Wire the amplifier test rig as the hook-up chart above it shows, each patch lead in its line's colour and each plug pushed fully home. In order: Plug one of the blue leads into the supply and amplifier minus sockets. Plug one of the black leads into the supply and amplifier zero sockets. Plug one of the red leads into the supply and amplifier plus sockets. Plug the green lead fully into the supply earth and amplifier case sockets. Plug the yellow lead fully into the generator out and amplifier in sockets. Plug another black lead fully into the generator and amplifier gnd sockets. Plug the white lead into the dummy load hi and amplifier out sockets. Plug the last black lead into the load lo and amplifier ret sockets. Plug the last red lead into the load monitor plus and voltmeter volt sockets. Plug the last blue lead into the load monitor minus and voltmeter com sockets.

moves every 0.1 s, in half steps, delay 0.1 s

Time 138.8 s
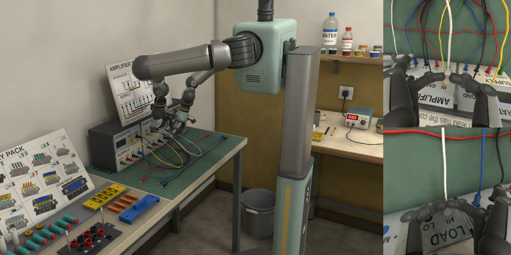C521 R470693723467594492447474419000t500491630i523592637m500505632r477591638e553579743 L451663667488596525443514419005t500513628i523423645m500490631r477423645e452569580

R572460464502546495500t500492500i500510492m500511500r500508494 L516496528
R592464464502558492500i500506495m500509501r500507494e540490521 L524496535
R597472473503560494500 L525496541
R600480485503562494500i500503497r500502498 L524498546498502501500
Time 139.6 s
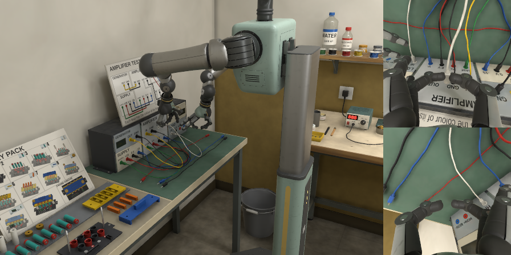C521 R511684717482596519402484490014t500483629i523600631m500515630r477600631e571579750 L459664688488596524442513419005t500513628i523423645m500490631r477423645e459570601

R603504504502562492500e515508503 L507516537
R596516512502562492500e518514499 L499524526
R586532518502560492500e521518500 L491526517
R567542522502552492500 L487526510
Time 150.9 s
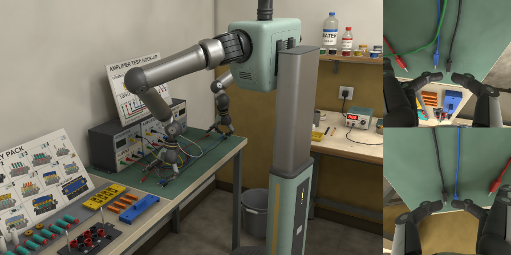C521 R538697725505597525416491553014t500483629i523600631m500515630r477600631e585592747 L461697599480597484585509448013t500517629i523397629m500485631r477398629e447576563

R472500480500492500500 L505498459500492500500 B502496481
R475498483500494500500 L506498463500494500500 B502497483
R477498483500494500500 L504498467500494500500 B502498484
R481498485500494500500 L504498470500494500500 B502498486
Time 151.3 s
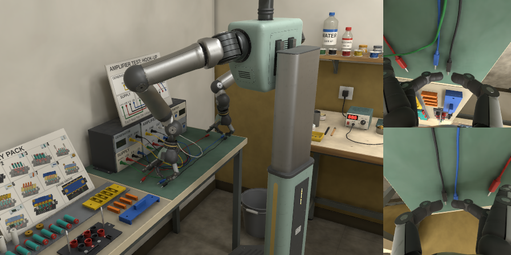C521 R538697725506597525416491553014t500483629i523600631m500515630r477600631e586594745 L461697599480597484585509448013t500517629i523397629m500485631r477398629e447574564

R484500488e480496495 L505498474500496500500 B502498488
R487500491499496501500 L505498480500496500500 B501498491
R493498493 L504498487 B500498493
R498498496 L505498491 B500499496
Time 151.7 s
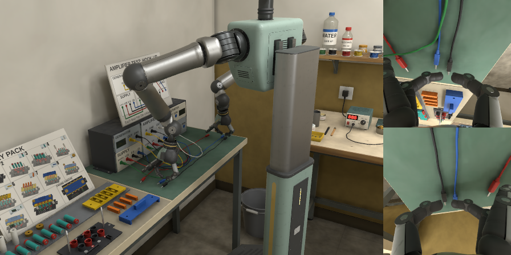C521 R538697725505597525416491553014t500483629i523600631m500515630r477600631e587593745 L461697599480597484585509448013t500517629i523397629m500485631r477398629e446573565

B500500498
hold
hold
hold
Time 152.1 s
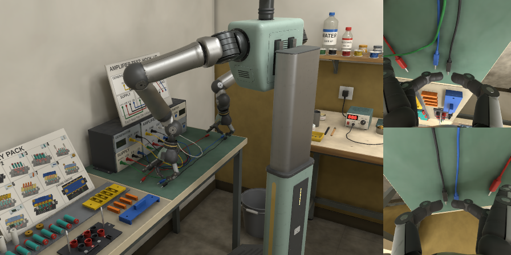C521 R538697725505597525416491553014t500483629i523600631m500515630r477600631e587593745 L461697599480597484585509448013t500517629i523397629m500485631r477398629e446573565

hold
R504510501
R507522501
R507528501
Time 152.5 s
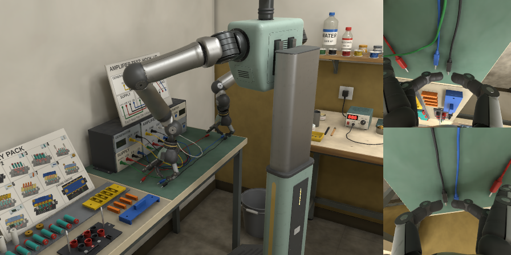C521 R539700725506597525416491553014t500483629i523600631m500515630r477600631e587595744 L461697599480597484585509448013t500517629i523397629m500485631r477398629e446573565

R506530500
R504524498500498500500
R503514500
R502506501
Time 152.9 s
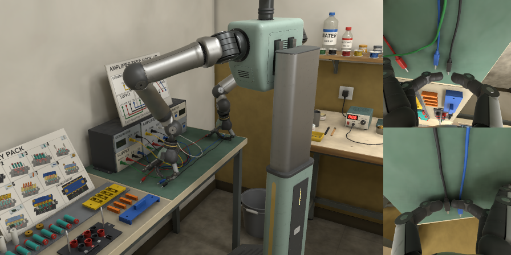C521 R539705725506597525415491553014t500483628i523600631m500515630r477600631e587597743 L461697599480597484585509448013t500517629i523397629m500485631r477398629e446573565

hold
Rt500502501i500502498m500497500r500502498
Rt500504501m500495500
hold
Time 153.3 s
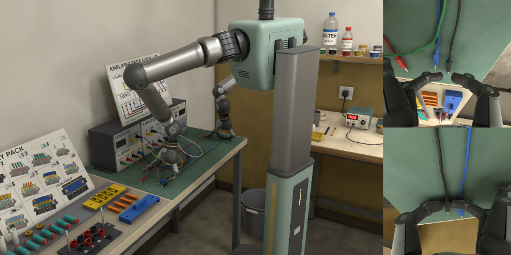C521 R539705726506597525415492553009t500486627i523599632m500513631r477600632e588597743 L461697599480597484585509448013t500517629i523397629m500485631r477398629e446573565

Ri500503497m500495500
Rt500499501m500498499
R503504500t500501500i500502498m500495497r500501499
Rt500503499i500498501m500492496r500498502
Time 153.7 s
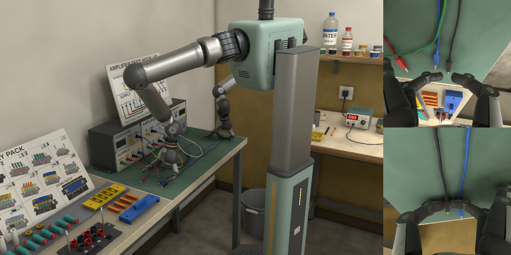C521 R539705726506597525415491553007t500486627i523598633m500511630r477599632e588597743 L461697599480597484585509448013t500517629i523397629m500485631r477398629e446573565

Ri500495504m500491496r500494504
R503498500i500494505m500492496r500493505
R504490501i500494504m500492496r500494505 L504498501
R511484509t500504499i500494504r500493504 L509498511e502512504
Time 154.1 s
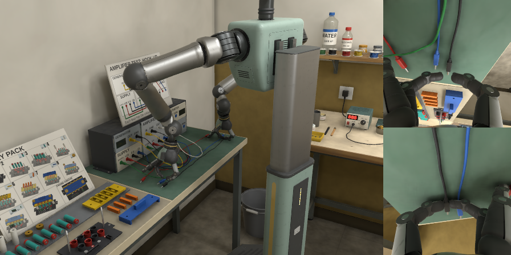C521 R539704726505597525415491553007t500486628i523594637m500510630r477593637e588597744 L461697599480597484585509448013t500517629i523397629m500485631r477398629e446573565

R519482524m500493497r500493504 L519498524e500522521
R524486534t500502499i500495503m500496498 L525498532500498500500
R525494538r500495502 L527498539
R521498531t500501500i500498501m500496498r500499501 L522500532
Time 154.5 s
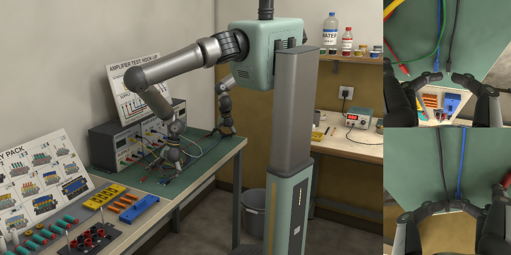C521 R543702732505597525415491553007t500486628i523588640m500511631r477585641e593594747 L465697605481597484585508448013t500517629i523397629m500485631r477398629e446577571

R511498515r500501500
R504498501r500503499
hold
hold
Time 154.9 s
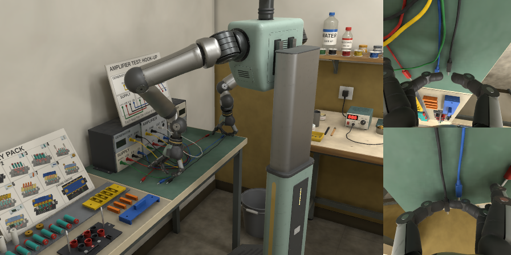C521 R544701734505597525415491553007t500486629i523587640m500511631r477587641e595593748 L466697607480597484585509448013t500517629i523397629m500485631r477398629e445578573

L503498500
hold
R504502501t500502499i500501499r500501499 L505498504
hold
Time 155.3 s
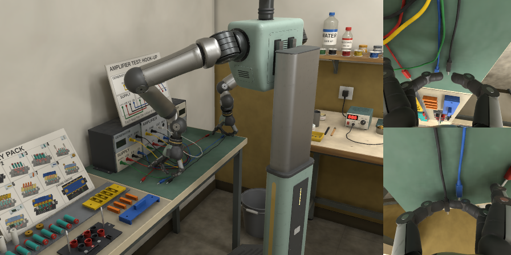C521 R545702734505597525415491553007t500486629i523587640m500511631r477587640e595593748 L467697608481597484585508448013t500517629i523397629m500485631r477398629e445578573

R506500500
hold
hold
L503510500499498502500
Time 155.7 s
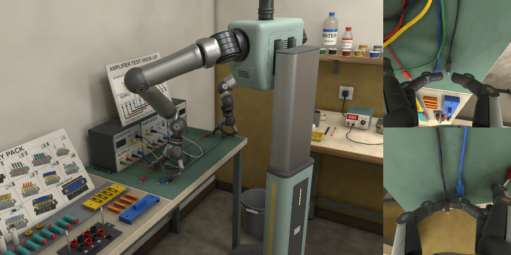C521 R545702734505597525415491553007t500486629i523588640m500511631r477588640e596593748 L467697608481597484585508448013t500517629i523397629m500485631r477398629e445579574

L504522501499496502500
L505528504
L505528504502498501500
L503522500
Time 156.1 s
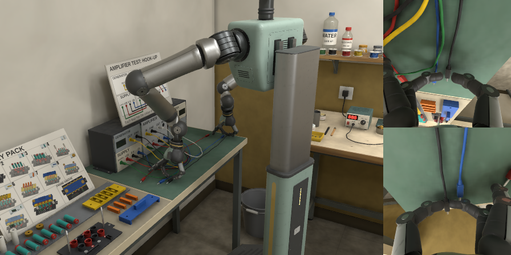C521 R545702734505597525415491553007t500486629i523588640m500511631r477588640e596593748 L467703608480596483586509450013t500517629i523397629m500485631r477398629e446582577

L503514500
L503506500
hold
Lt500501501
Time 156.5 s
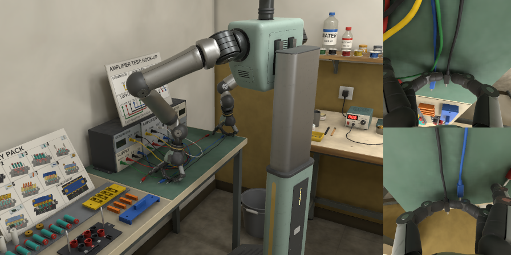C521 R545702734505597525415491553007t500486629i523588640m500511631r477588640e596593748 L467704608480597483586509450013t500516628i523397629m500485631r477398629e446583577

Lt500500501m500502500
Lt500496501m500505500
hold
Lm500505500
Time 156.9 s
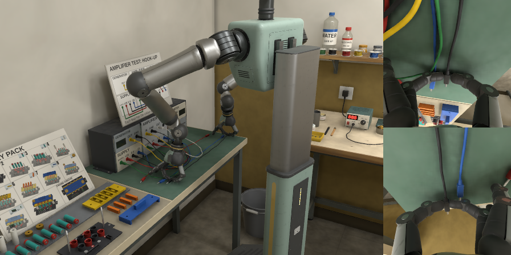C521 R545702734505597525415491553007t500486629i523588640m500511631r477588640e596593748 L467704608480597483586509450007t500513628i523397629m500488632r477398629e446583577

Lt500501500m500502499
Lt500499499i500503502m500506497r500502502
Lt500496498i500506505m500509495r500506505
Li500506505m500509495
Li500506505r500506505
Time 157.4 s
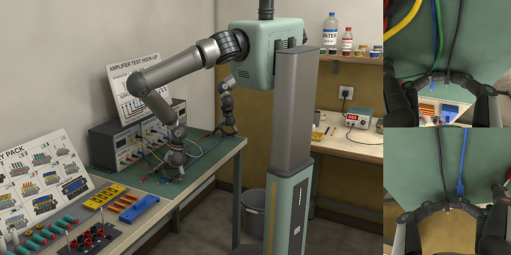C521 R545702734505597525415491553007t500486629i523588640m500511631r477588640e596593748 L467705608480597483586509450006t500514628i523402633m500490631r477402633e446583577

Li500506505r500506505
Li500507505r500506505
Li500507505r500507505
hold
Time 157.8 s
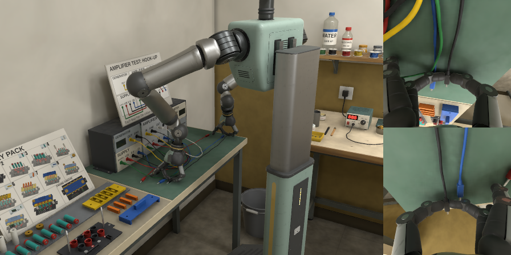C521 R545702734505597525415491553007t500486629i523588640m500511631r477588640e596593748 L467705608480597483586510450006t500514628i523406636m500490631r477409639e446583577

hold
Li500507504r500503502
Rt500503498 L503500497t500494498m500510495r500502501
R500484500t500506497m500492496 L503484497t500489494i500507504m500518488r500500499
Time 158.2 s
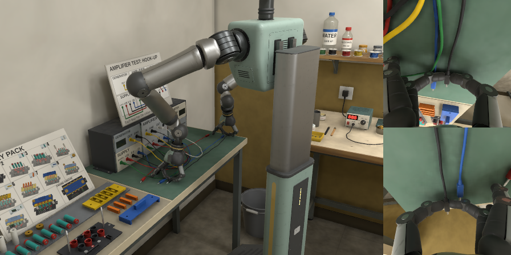C521 R545702734506597525415491553007t500486628i523588640m500511631r477588640e596593748 L467704608480597484586510450006t500513628i523408638m500490631r477413641e446583577

R498466499500496500500t500509495i500498502m500487493r500497501e495480509 L504464498t500483489m500526479r500499499
R490448496500480500500i500494503m500486492r500494503e495468515 L503438505498516499500t500484490i500507504m500525481r500503501
R477438493499460502500t500509495i500493504m500486492r500493504e498460517 L502416510496538499500t500488493i500507504m500520487r500507504
R457442489500448503500e488462514 L505404525493552499500t500491495i500507504m500516490
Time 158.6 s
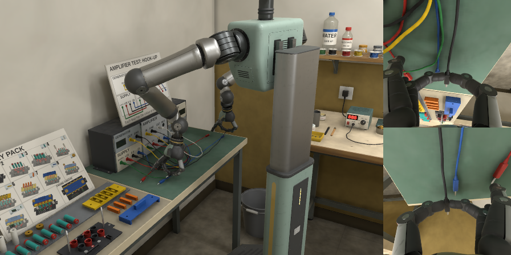C521 R541690733499597525407490534006t500487628i523583643m500510631r477583643e595587751 L468690610478596486576508435005t500513628i523417643m500490631r477416642e445577574

R441454486500442503500i500495502m500485491r500495503 L507400543493558499500t500489494i500507503m500519488r500507504
R427472484499442502500t500511493i500496502m500482488 L506408566491562498500t500487492m500522485r500504502e482466566
R421486484499444502500t500513492m500479486 L506422585491562498500t500485490m500524482e476448604
R417494486499442502500t500515490m500476483 L505432597492564501500t500484489m500526480e479436625
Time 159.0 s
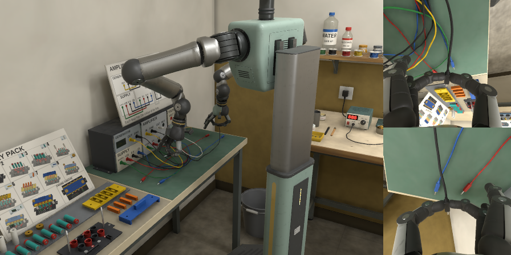C521 R524685729488597522401489491005t500487628i523579645m500510631r477579645e589582751 L468671625474596492539503408005t500513628i523423645m500490631r477421645e441568586

R418498485499442502500t500516489m500474481r500499500 L507440602492562501500m500527479r500501500e490432621
R419500483500440503500t500518487i500499500m500472477 L510442601491562498500t500487491i500502501m500522484r500502501e504428612
R422500483500442503500e458488487 L510444599493560499500t500489493m500519487r500503501e511430591
R421500487497442503500e456482483 L506448600493560499500t500487492i500501501m500522485e515444568
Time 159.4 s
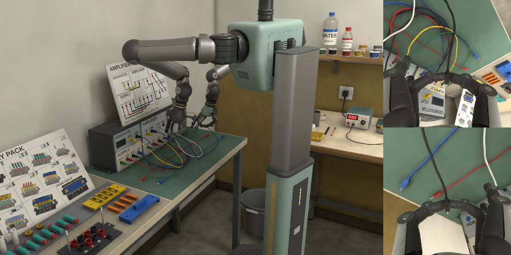C521 R505685726478597514414488450005t500487628i523577645m500510631r477578645e579580748 L469658648472596499493497400005t500513628i523425646m500490631r477424646e440553609

R419502493499442504500 L499454605493560499500t500486490i500499500m500524482r500501500e514460554
R422514501500442503500 L486478599494558498500t500484489m500526480r500499499e509482532
R424516511500444503500 L469502590494554498500t500482488m500528477
R435520517499454502500 L461524567496544499500i500499499
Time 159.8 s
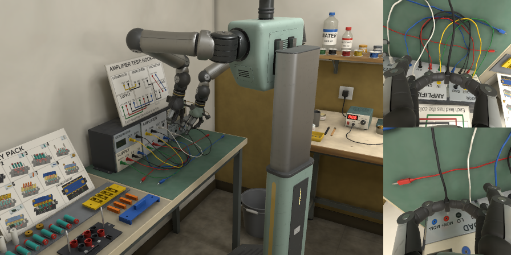C521 R490688726473596504439487421005t500487628i523577645m500510631r477578645e569578743 L466655667474596505456493410005t500512628i523423646m500490631r477424645e443548618

R446520519499464502500 L460534542497532500500r500499500e497530497
R463516515499478502500t500517488m500473478r500499500 L469532523500516500500
R477512514t500514490i500498501m500477483r500497501 L477524514t500485489i500501500m500526480
R489506509t500511493i500495502m500482488r500495502 L489512506502502501500t500488492i500503502m500521485r500504501
